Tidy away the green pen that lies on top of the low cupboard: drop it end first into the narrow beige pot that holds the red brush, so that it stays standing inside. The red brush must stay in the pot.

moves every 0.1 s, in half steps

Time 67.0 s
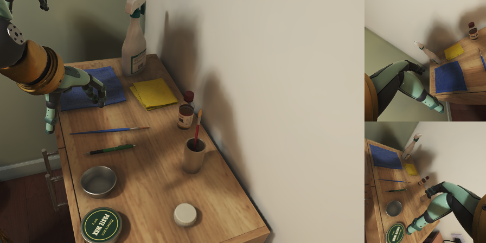C543 R464594350500600500558500581081t513490603i518589604m503590605e424515357 L417590429500600500442500419081t513510603i518411604m503411605e351525423

R496500500 L496500500
Rm500499500
Ri498500500m500484499
Ri496500500m500463488
Ri496500500m501453468
Ri497500500m502464463
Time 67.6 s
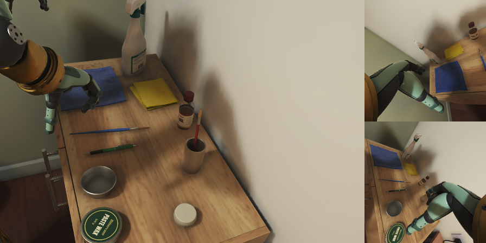C543 R464594350500600500558500581065t513490603i514589604m504545585e424516357 L417590429500600500442500419081t513510603i518411604m503411605e351525423

Rm501484473
Rm501496488
Rm500499494
Rm500500496
R496504498m500500497 L496506498
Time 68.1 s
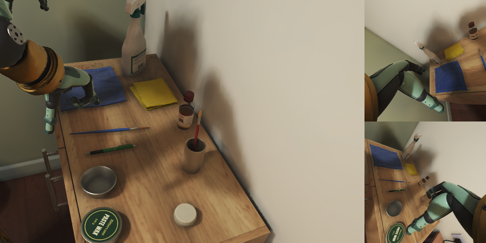C543 R464594350500600500558500581061t513489603i513589604m505537563e424516357 L417590429500600500442500419081t513510603i518411604m503411605e351525423

R496518498e504520502 L496520498e504522500
R498534500e502538502 L496536500e504540502
R498546500e504546502 L496544500e504546502
R498548500e508546503 L498548500e506546502
R496544500e504544502 L498544500e504544502
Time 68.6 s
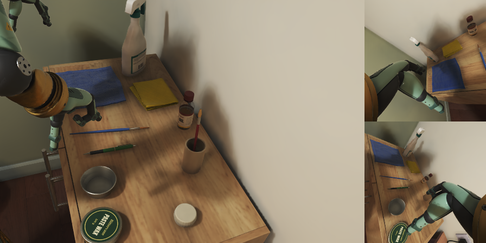C543 R464605350500600500558500581061t513489603i513589604m505537563e425524357 L417601428500600500442500419081t513510603i518411604m503411605e352534423

R496534500e498540504 L496534500e500542500
R496518498e492532505 L494520500e498532500
hold
hold
hold
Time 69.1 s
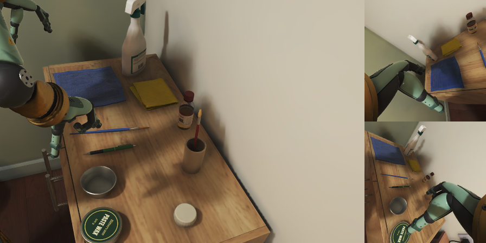C543 R464609350500600500558500581061t513489603i513589604m505537563e424530357 L416605429500600500442500419081t513510603i518411604m503411605e351540423

hold
hold
R502512522500490500500t500508501i500493501
R511526547500480500500t500511498i500489497
R517540565500472500500t500512494i500487491
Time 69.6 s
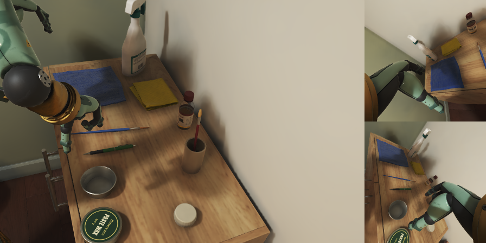C543 R466613356499600500549501587047t513498603i513579603m505537563e426532359 L416605428500600500442500419081t513510603i518411604m503411605e352540423

R520550578500466498500t500512488i500488487 L498500500
R522556582500464498500t500511488i500490490
R522560582502464500500t500512492i500490495
R520566580502462498500t500509497i500494499
R519570574502462498500t500506498i501494498m500500499
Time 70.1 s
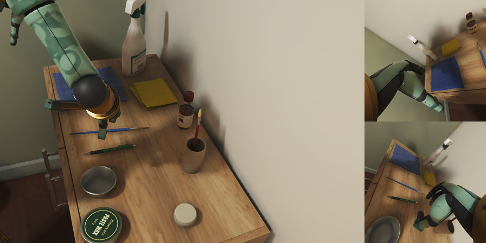C543 R473630379500600499516501599022t513515591i513563592m505537562e436545367 L417605429500600500442500419081t513510603i518411604m503411605e352540423

R517572567502464498500t500502500i500497500m501500500
R516576561502464498500t500502500i500498500m500499500
R512580553502464498500t501501500m500500501
R509582543500464498500t500500499i500498500m499500500
R506574531500466498500t501506498i502492497m500500498
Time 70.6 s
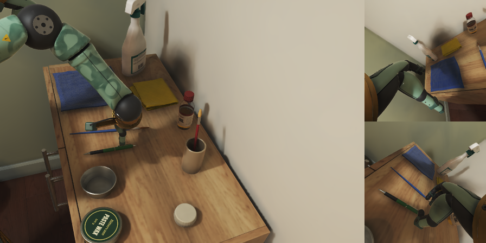C543 R477652394500600499481500598018t513518590i514560591m505536563e445568371 L417605429500600500442500419081t513510603i518411604m503411605e351540423

R503566518502472498500t500501500i500501500m500500499
R499552508502478498500i499502501m500500501
R498536502500484498500t500498501m500500501
R496518500500492500500
R494504498
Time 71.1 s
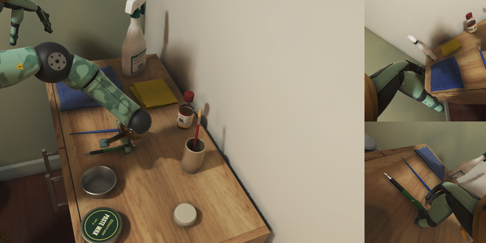C543 R478663396500600500466500594017t514519591i514560592m505536562e449583369 L417605428500600500442500419081t513510603i518411604m503411605e351540423

hold
hold
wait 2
R494498498
R492498497
hold
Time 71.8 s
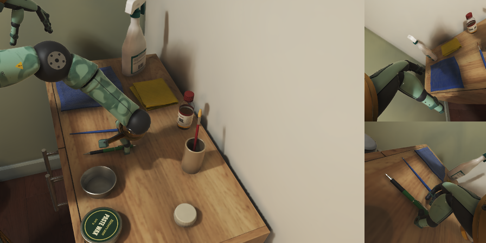C543 R478663396500600500466500594017t514518591i514560592m505536562e449583369 L417605428500600500442500419081t513510603i518411604m503411605e351540423

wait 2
R496500498
R496504496
R496508496
R496510496
R494510496
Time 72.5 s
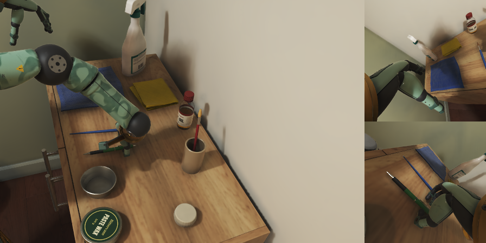C543 R478664395500600500466500594017t514518591i514560592m505536562e449584368 L417605429500600500442500419081t513510603i518411604m503411605e351540423

R494508498500500498500
R496508498
R496510500
R496498498i500501500
hold
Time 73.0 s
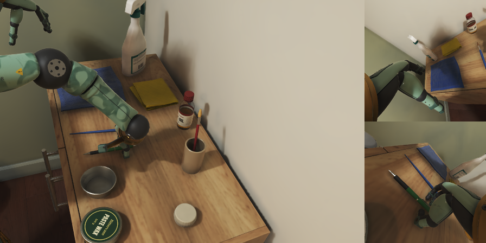C543 R478666395500600500466500594017t514518590i514560591m505536562e449586368 L416605428500600500442500419081t513510603i518411604m503411605e352540423

hold
hold
hold
Ri500500501
Rt500503500i500498501
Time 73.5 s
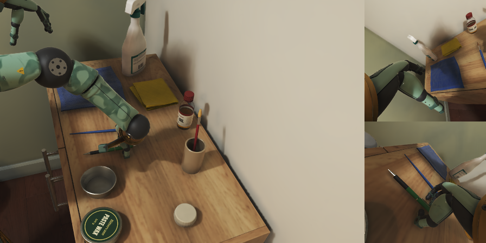C543 R478666395500600500466500594018t514518591i514561591m505536562e449585368 L417605429500600500442500419081t513510603i518411604m503411605e351540423

Rt501505500i501496501
Ri501495500
Ri500495500
Rt500502500i500495500
Ri500495500
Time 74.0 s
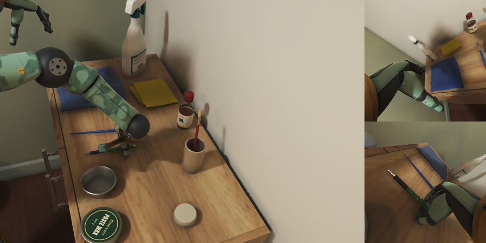C543 R478666395500600500466500594009t515523591i515554592m505536562e449585368 L417605429500600500442500419081t513510603i518411604m503411605e351540423

Rt500502500i501495500
Rt500503500i501495500
Rt500503500i500495500
Rt500503500i500495500
Rt500499500i500499500
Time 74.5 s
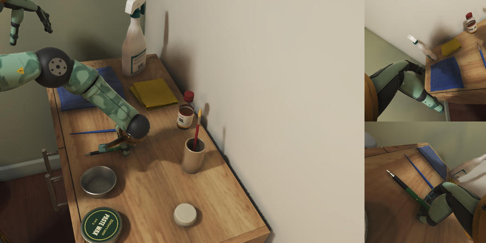C543 R478666395500600500466500594003t515527591i515548592m505536562e449585368 L417605429500600500442500419081t513510603i518411604m503411605e351540423

Rt500502498i500498498m500500499
Rt501506497i501495497m500500498
Rt501509496i502492496m500500497
Rm500500497
Rt501508496i501492496m500500497
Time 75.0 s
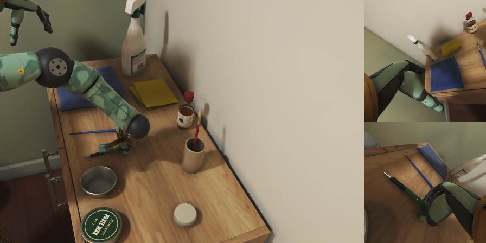C543 R478666395500600500466500594000t515528590i517546591m505536559e449585368 L417605428500600500442500419081t513510603i518411604m503411605e351540423

Rt501508497m500500497
hold
Rm500500497
hold
R496484498
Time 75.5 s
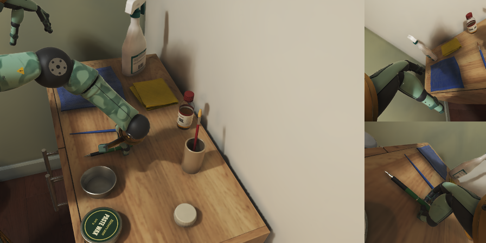C543 R478666395500600500466500594000t514529590i516546591m505536555e449585368 L417605429500600500442500419081t513510603i518411604m503411605e351540423

R496466498m500501498
R500440498503500492500
R504414496505498482500
R509408493508498475500
R513418491510500469500
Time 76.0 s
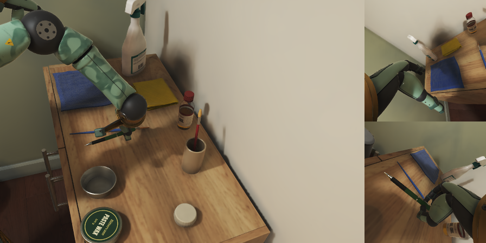C543 R480648395513599504466500594000t514529590i516546591m505537553e446567371 L417605429500600500442500419081t513510603i518411604m503411605e351540423

R519430491513500465500
R523436490513500465500
R527440490513500465500
R531446490513500465500
R533450488511500465500
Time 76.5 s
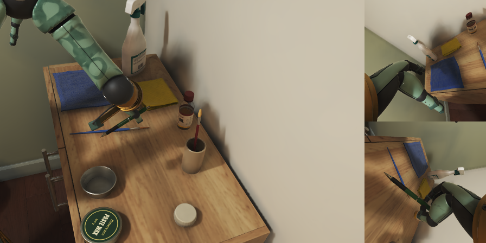C543 R489630393545588516466500594000t514529590i516546591m505537553e441553368 L417605428500600500442500419081t513510603i518411604m503411605e352540423

R535452489511500465500
R535458489513500465500
R537462489513500465500
R539466489513500465500
R541472489513500465500
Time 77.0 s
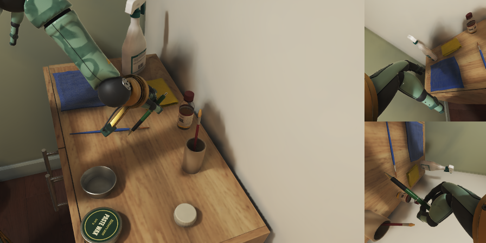C543 R501618390571566525466500594000t514529590i516546591m505537553e442549365 L417605428500600500442500419081t513510603i518411604m503411605e351540423

R541478489513500463500
R539480489513500463500
R537484489513500465500
R535490489513500465500
R535494491513500463500
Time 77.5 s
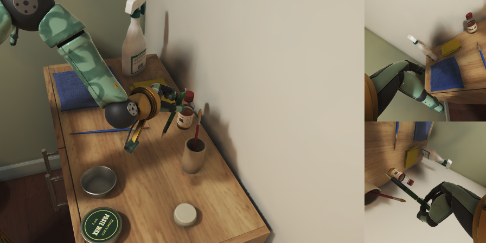C543 R514612387588535532466500594000t514529590i516546591m505537553e448555361 L417605429500600500442500419081t513510603i518411604m503411605e351540423

R533498490513500465500
R529502492510500469500
R523506494510500471500
R514506495508500477500
R508504497505502482500
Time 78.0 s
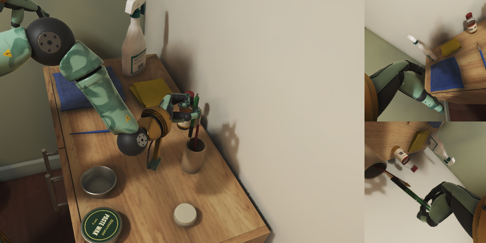C543 R522612386594505534466501594000t514529590i516546591m505537553e454567358 L417605428500600500442500419081t513510603i518411604m503411605e351540423

R502500498505502490500
hold
hold
hold
hold
R498502500502500502500
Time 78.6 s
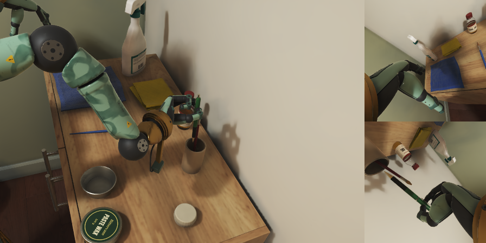C543 R523613385594500533467500594000t514529590i516546591m505537553e455569357 L417605429500600500442500419081t513510603i518411604m503411605e351540423

R500506500506500506500
R500514500507500509500
R498524500507500509500
R498534500506500504500
R496542500
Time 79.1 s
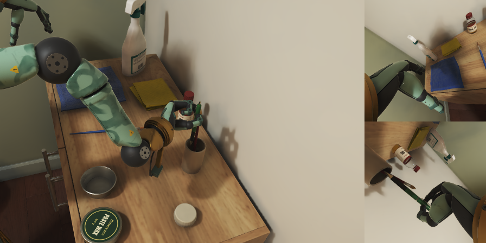C543 R524618386594504533467492594000t514529590i516546591m505537553e457574356 L417605428500600500442500419081t513510603i518411604m503411605e351540423

R496552500
R496558500
R494552498
R494542498
R494530500
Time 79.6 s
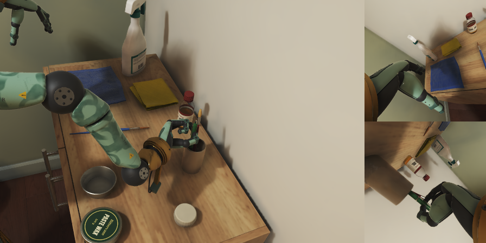C543 R524633386594504533467492594000t514529590i516546591m505537553e457588354 L417605429500600500442500419081t513510603i518411604m503411605e351540423

R494518500
R494508500
hold
hold
Rt502508497
hold
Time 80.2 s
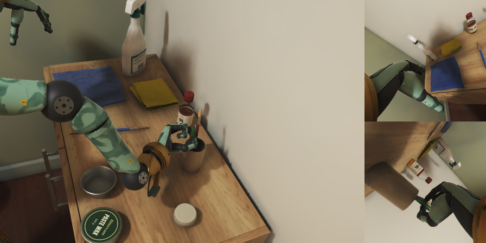C543 R524636386594504533467492594000t515529590i516546591m505537553e456591353 L417605429500600500442500419081t513510603i518411604m503411605e351540423

hold
hold
hold
Rt501504498i501496498
Rt499500500i500499500
Rt500498500i500501500
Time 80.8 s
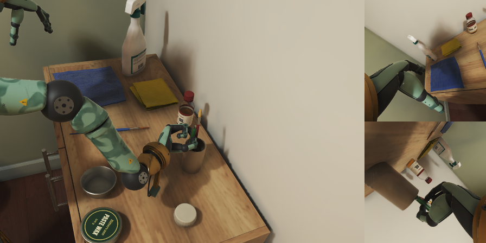C543 R524636386594504533467492594001t515528590i516546591m505537553e456591353 L417605429500600500442500419081t513510603i518411604m503411605e351540423

Rt500497500i500503500
Rt500497499i499504499
Rt500493501i499510500m500500502
Rt499495500m500500505
Rt499497500
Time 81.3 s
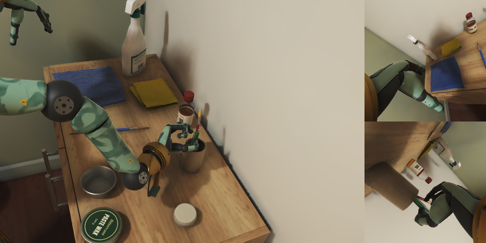C543 R524636386594504533467492594013t515521591i515555591m505537555e456591353 L417605429500600500442500419081t513510603i518411604m503411605e351540423

Rm500500505
Ri499501500m500500504
R492494499t500497500i499504500m500499504
R488490497
R478482494t499495500i499505500
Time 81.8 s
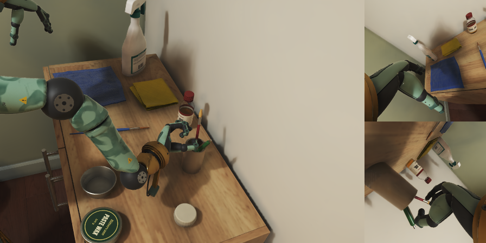C543 R523635386594504533467492594017t514519590i514560591m505536562e457590354 L417605429500600500442500419081t513510603i518411604m503411605e351540423

R469472490
R457462487t499494501i499505500
R447452482
R445448482t500495501i500505500
R447450482t500497500i500503500
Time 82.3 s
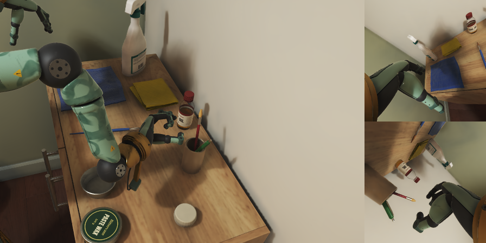C543 R512625382594504533467493594027t513512591i513566591m505536562e456574358 L417605429500600500442500419081t513510603i518411604m503411605e351540423

R455458485
R465470489
R478480492
hold
hold
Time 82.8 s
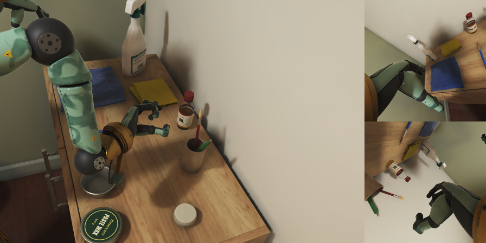C543 R504617379594504533467492594030t513510591i513568591m505536562e454567359 L417605428500600500442500419081t513510603i518411604m503411605e351540423

hold
hold
hold
hold
hold
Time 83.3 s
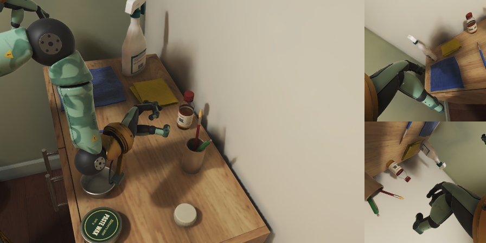C543 R504617379594504533467492594030t513510591i513568591m505536562e454567359 L417605428500600500442500419081t513510603i518411604m503411605e351540423

hold
hold
hold
hold
hold
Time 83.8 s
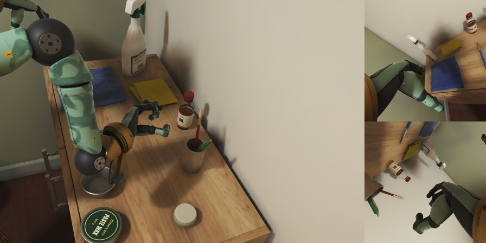C543 R504617379594504533467492594030t513510591i513568591m505536562e454567359 L417605429500600500442500419081t513510603i518411604m503411605e351540423

done
